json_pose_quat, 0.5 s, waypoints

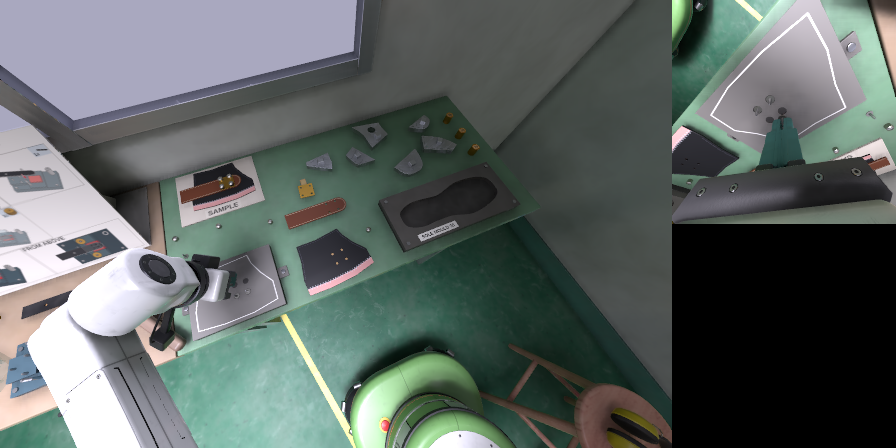R 658 359 59, 18 -10 -98, 51 86 0, 3. Base. Head -22 67. Camera 496 173 552, 36 -15 -92, -38 -93 0
{"arm": {"position": [0.658, 0.359, 0.059], "rotation": [0.100, 0.261, 0.960, -0.027], "gripper": 0.003}, "base": [0.000, 0.000, 0.000], "head": [-0.385, 1.169]}

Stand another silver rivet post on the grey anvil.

{"arm": {"position": [0.657, 0.359, 0.041], "gripper": 0.000}, "head": [-0.384, 1.168]}
